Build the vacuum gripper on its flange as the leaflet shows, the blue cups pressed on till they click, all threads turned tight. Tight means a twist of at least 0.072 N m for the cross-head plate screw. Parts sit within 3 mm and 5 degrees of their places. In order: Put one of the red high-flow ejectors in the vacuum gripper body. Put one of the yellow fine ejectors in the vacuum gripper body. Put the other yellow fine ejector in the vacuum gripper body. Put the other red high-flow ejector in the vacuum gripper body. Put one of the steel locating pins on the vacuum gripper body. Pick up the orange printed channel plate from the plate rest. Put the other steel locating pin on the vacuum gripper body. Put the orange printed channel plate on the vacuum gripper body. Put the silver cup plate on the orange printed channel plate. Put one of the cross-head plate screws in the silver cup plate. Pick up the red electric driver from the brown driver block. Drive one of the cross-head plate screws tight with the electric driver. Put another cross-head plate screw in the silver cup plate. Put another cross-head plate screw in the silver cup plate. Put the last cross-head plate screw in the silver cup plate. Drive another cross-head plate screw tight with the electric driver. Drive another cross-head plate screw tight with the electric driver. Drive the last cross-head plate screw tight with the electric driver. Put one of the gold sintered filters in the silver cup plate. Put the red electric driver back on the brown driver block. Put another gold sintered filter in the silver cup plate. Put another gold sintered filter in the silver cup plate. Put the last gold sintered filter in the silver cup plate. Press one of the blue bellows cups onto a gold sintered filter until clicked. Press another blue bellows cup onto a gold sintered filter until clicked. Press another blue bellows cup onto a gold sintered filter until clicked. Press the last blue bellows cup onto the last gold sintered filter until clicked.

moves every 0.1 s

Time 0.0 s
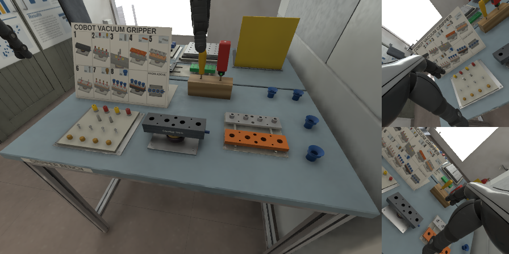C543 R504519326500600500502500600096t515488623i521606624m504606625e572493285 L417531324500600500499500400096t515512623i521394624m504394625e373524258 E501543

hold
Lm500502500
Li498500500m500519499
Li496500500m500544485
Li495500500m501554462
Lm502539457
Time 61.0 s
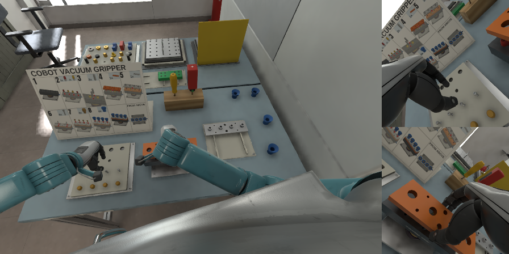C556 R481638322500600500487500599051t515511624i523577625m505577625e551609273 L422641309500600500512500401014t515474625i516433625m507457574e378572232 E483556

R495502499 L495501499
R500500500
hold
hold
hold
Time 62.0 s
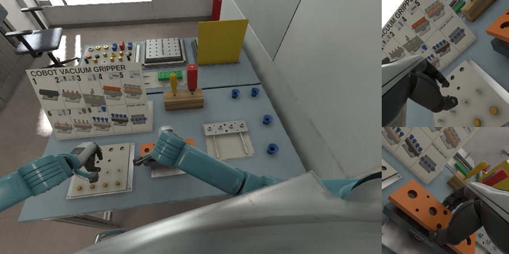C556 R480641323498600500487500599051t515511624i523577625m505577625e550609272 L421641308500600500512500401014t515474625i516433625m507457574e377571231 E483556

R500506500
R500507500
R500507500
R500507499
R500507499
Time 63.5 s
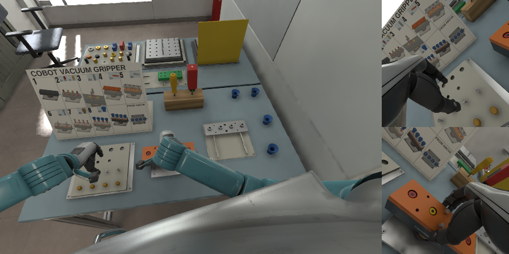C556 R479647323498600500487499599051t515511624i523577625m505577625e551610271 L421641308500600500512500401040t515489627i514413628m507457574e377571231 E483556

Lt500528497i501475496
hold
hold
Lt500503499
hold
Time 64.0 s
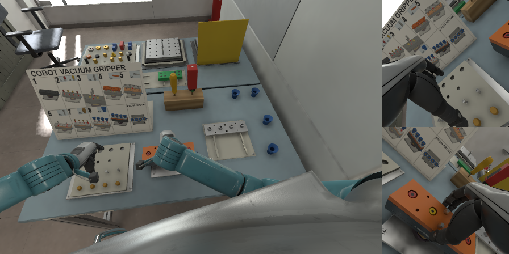C556 R479647323498600500487499599051t515511624i523577625m505577625e551610271 L421641308500600500512500401071t515512623i515395624m507457574e377571231 E483556

Rt501523497i500488498m500489498 Lt501491501i500506501
R500501500t501500500i500499500m500499500 Lt501485501i500511501
Rt500499500i500501500m500501500 Lt500486499i500512501
Rt500499500i500502500m500502500 Lt500489493i500509498
R500501500t500499500i500502500m500502500 L502503501t500488486i500510489
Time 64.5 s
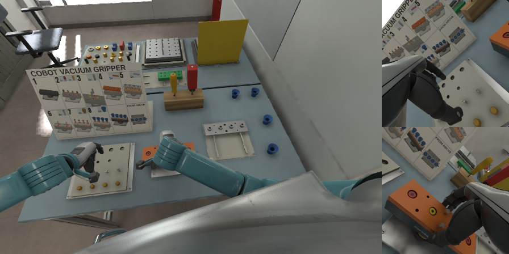C556 R479647323498600500487499599057t515507624i524579626m505579625e551610271 L421641308500600500512500401044t516493620i515411624m507457574e377571231 E483556

Rt500499500i500503500m500502500 L506508501t500489485i500512482
Rt500495500i500508500m500508500 L510511502t501490489i501510485
Rt500492500i500512500m500513500 L510512502t501488495i501510493
R500500500t500492500i500512500m501512500 L510513501t501489498i501510499
Rt500496500i500507500 L509513501t501490499i501512500
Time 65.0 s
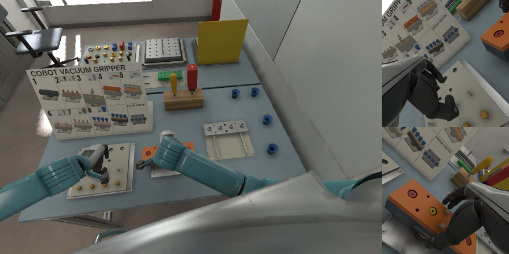C556 R479647323498600500487500599079t515499625i524593626m506593625e551610271 L426648309500600500512500401016t517475607i517430608m507457574e380576233 E483556

R500493500 L509513501i501505500
R502479501 L508514501i501505500
R509470506 L506514501t500503500
R520469513 L505515501t500501500
R532477519500500499500e522496517 L504516501t500499500
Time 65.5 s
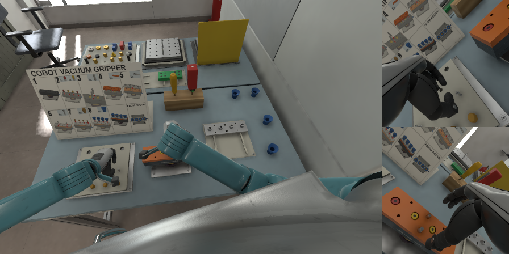C556 R485635327498600500487499599081t515499625i524594626m506594625e553609273 L429655310500600500512500401010t518472606i518437608m507457574e384581235 E483556

R539489523t500501500e533494519 L503515501t500500499i500502499
R542498526e536494515 L501514501t500499499i500503498m500500497
R543501526 L500513500t500499501i500499500m499500500
R543502526500501499500 L500509499t500498501i500499501
R542505526 Lm500500502
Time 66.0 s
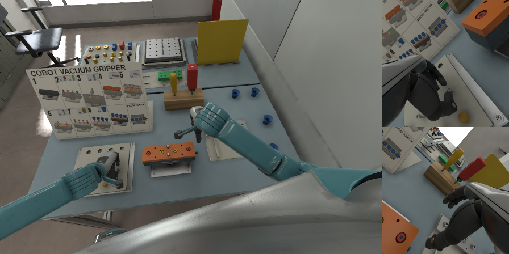C556 R508634341500600500487499599080t515500625i524594626m506594625e571606280 L429661310500600500512500401008t517470607i518437608m506457574e387584236 E483556

R542510526
R541515525
R539520524
R538523523
R537525522
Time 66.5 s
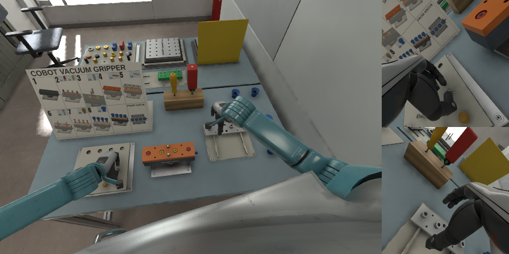C556 R529644354500600500487500599080t515500625i524594626m506594625e585601280 L429661310500600500512500401007t517469607i518437608m506457574e387584235 E483556

R535527521e518490502
R529527518e512493503
R520526512500500500500
R510520506
R503509501
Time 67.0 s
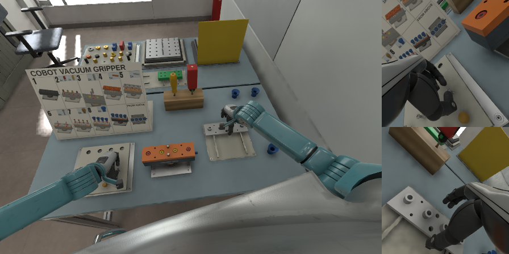C556 R540656360500600500487500599080t515500625i524594626m506594625e590599280 L429661310500600500512500401007t517469607i518437608m506457574e387584235 E483556

R500502500
R500500500
hold
R500503500t500504500i500496500m500495500
R500509500
R500513500t500504500m500495500
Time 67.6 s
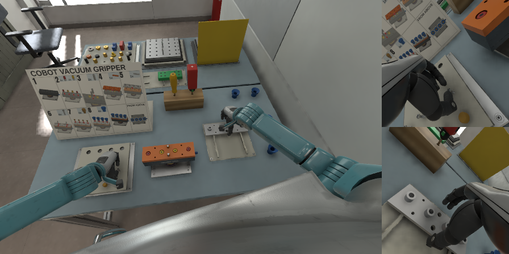C556 R540659360500600500487500599072t515503625i524591626m506590625e590599280 L429661310500600500512500401007t517469607i518437608m506457574e387584235 E483556

R500513500t500504500i500496500m500495500
R500510500t500504500m500495500
R500508500t500504500i500496500m500495500
R500505500t500504500i500496500m500495500
Rt500504500i500496500m500495500
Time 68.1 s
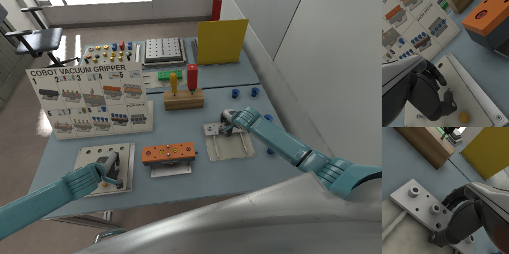C556 R540663360500600500487500599060t515509625i524585626m506582625e588600280 L429661310500600500512500401007t517469607i518437608m506457574e387584235 E483556

Rt500504500i500496500m500495500
Rt500504500i500496500m500499500
Rt500499500i500495500
Ri500495500
Rt500507500i500497500m500495499
Rt501526496i499490498m500488497
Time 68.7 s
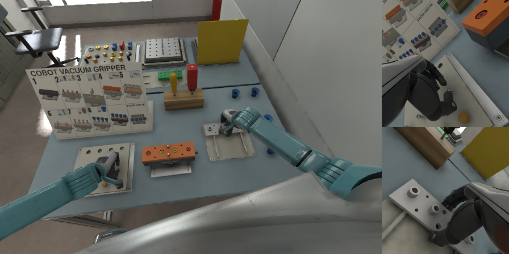C556 R540663360500600500487500599056t515510625i524580626m506580625e588600280 L429661310500600500512500401007t517469607i518437608m506457574e387584235 E483556

Rt503541490i498483497m499482495
Rt504544487i498480496m499480494
R500498501t504544486i498478495m499477493
R500495500i499477495
R498485499
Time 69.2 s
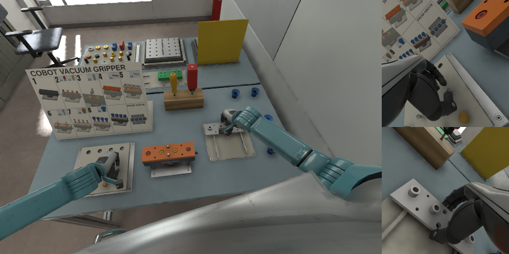C556 R540662360500600500487500599051t515513625i524579625m506579625e588600280 L429661310500600500512500401007t517469607i518437608m506457574e387584235 E483556

R496472498
R490460495
R484453490
R475456484
R466466479
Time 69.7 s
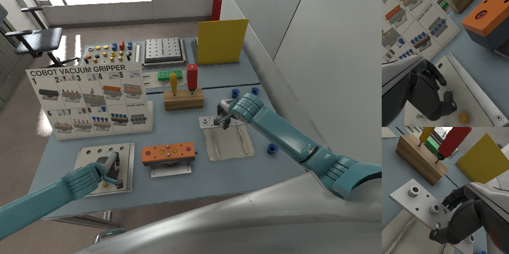C556 R532641355500600501487499599051t515513625i524579625m506579625e590599281 L429661310500600500512500401007t517469607i518437608m506457574e387584235 E483556

R458479475
R454491472e471511500
R452497471e468512497
R452499470e465512495
R452500470e464511494
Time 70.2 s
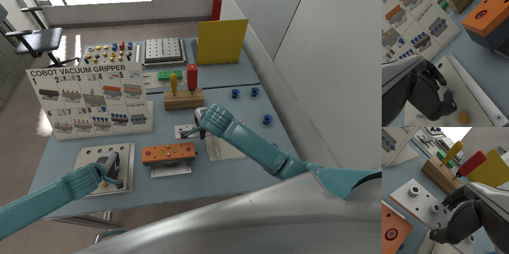C556 R507638340500600500487500599051t515513625i524579625m506579625e574605279 L429661310500600500512500401007t517469607i518437608m506457574e387584235 E483556

R452500471e463509494
R452499471e462507493
R453499471e461505492 L500500500
R458501474e465503491
R466505478e473501492
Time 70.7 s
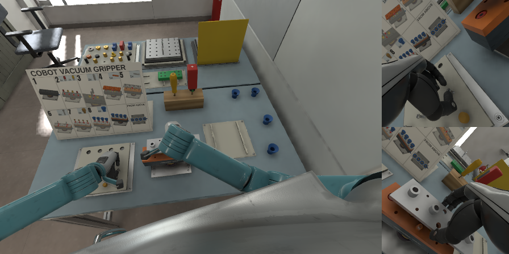C556 R483638325500600500487500599051t515513625i524579625m506579625e554609275 L429661310500600500512500401007t517469607i518437608m506457574e387584235 E483556

R478506486
R491503494
hold
hold
R501501500
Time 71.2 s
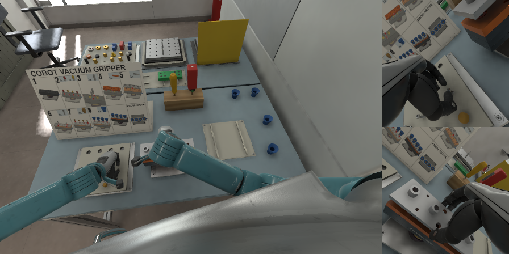C556 R479640322500600500487500599051t515513625i524579625m506579625e550609274 L429661310500600500512500401007t517469607i518437608m506457574e387584235 E483556

R501502499499500500500
R501502499
R500503500
R500504500
R500505500
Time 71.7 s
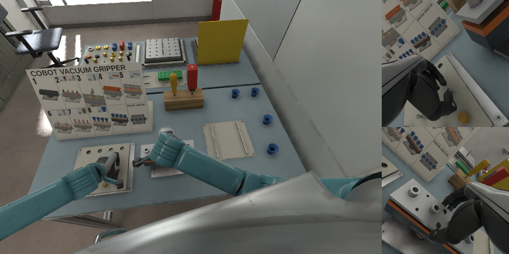C556 R480642322500600499487501599051t515513625i524579625m506579625e550609273 L429661310500600500512500401007t517469607i518437608m506457574e387584235 E483556

R500505500
R500504500
R500503500
R500503500
hold
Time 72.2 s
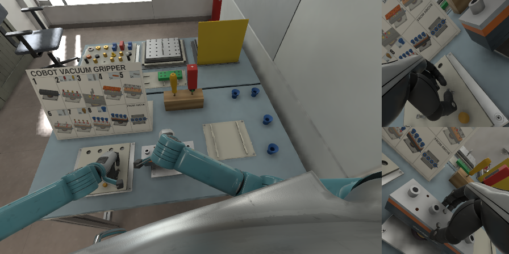C556 R480644322500600500487500599051t515513625i524579625m506579625e551609273 L429661310500600500512500401007t517469607i518437608m506457574e387584235 E483556

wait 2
R500502500t501523496i499488498m500488497 L500501500t500495500i500505500
Rt500499500i500499500m500499500 L500502500
Ri500501500m500501500 Li500506500
Rt500499500i500502500m500502500 Li501506500
Rt500499500i500502500m500502500 Lt500499500i501506500
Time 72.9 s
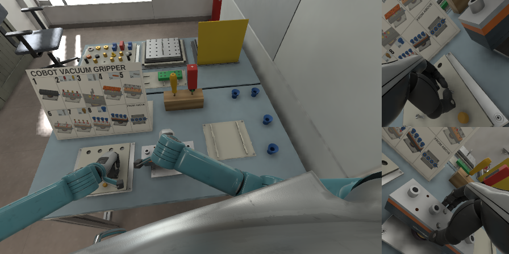C556 R480644322500600500487500599056t515510624i524581625m506581625e551609273 L429662310500600500512500401000t517464607i518444609m506457574e387585235 E483556

Rt500499500i500503500m500502500 Lt500501500i500503499
Rt500493499i500509500m500508500 Lt500500499i500502498m500500499
Rt500490500i500512500m500512500 Lt501499498m500500497
Rt500493500i500507500m500509500 Lt501497498i501503499
R500497500t500498500i500501500m500502500 L500497500m500500497
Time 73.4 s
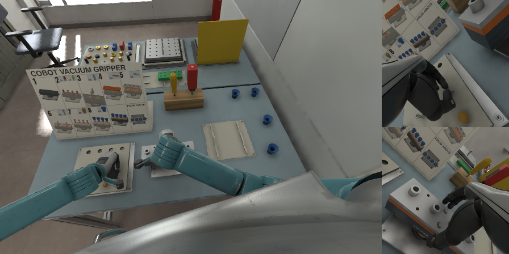C556 R480645322500600499487501599077t515501624i524593625m506593625e551609273 L429662310500600500512500401000t518465606i519446608m506457572e387585235 E483556

R501485501 L501484500m500500497e494492503
R504473503 L502469501m500500497
R516471512 L511459503m500500497
R530475522 L521455506
R538483528500501500500 L531457510499500500500
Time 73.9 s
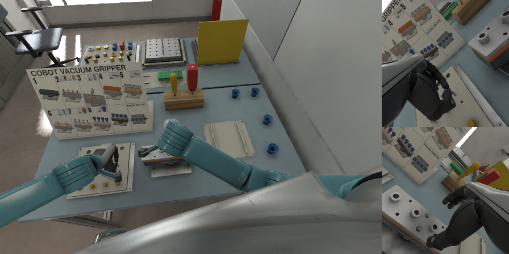C556 R486633327500600500487500599075t515502624i524592625m506592625e554608277 L434646311500600501513501401000t518465606i519447608m507457568e384580238 E483556

R540489531e529494515 L537463512e514501530
R538491535e528492517 L543472514e522505535
R535491538e523490518 L548481515e530509537
R530492542 L551490516e538512536
R526491545 L552496516e542512533
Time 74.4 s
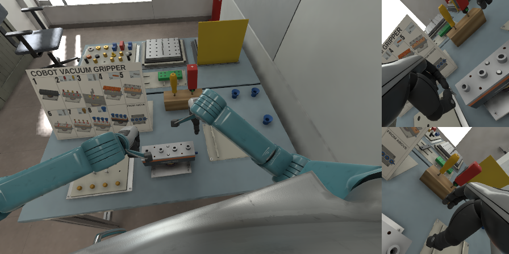C556 R505628347500600499488501599075t515502624i524592625m506592625e567604286 L457632319500600500513500401000t518465606i519447608m507457567e397583256 E483556

R521491547500501500500 L552500516e545511530
R518491548 L552500517e546508527
R517491548 L551500516e547505524
R517490548 L549501515e546502520
R517491548501501500500 L536508511e535502512
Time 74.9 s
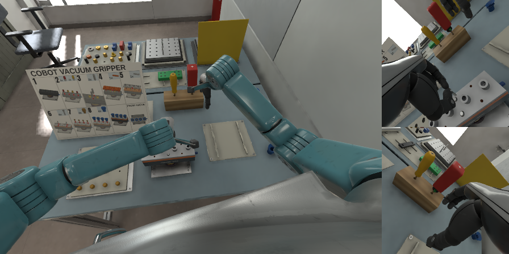C556 R515623372500600499489501599075t515502624i524592625m506592625e568596299 L485632327500600499513499401000t518465606i519447608m507457567e422587270 E483556

R517491549 L521514506
R517491548 L508512502
R514491548
R502496544
R487502536 L500500500
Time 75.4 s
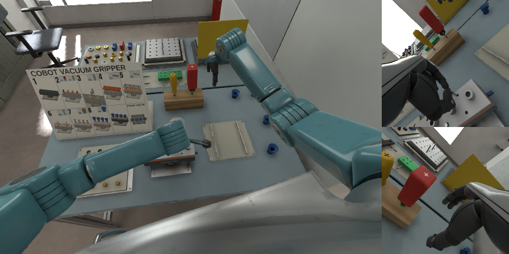C556 R522619398500600499490501599075t515502624i524592625m506592625e562583312 L490636329500600500513500401000t518465606i519447608m507457567e428588271 E483556

R475507520
R472508505
R481506498
hold
hold
